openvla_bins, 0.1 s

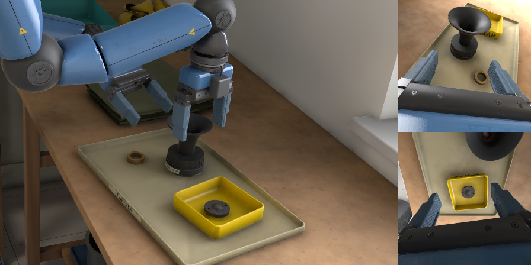R 1 -13 1239, -11 88 47, 71 -26 66, 94. L -106 -46 1425, 63 74 -25, -64 30 -71, 94. Base. Camera 736, 11 -88 -47

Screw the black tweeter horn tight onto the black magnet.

done
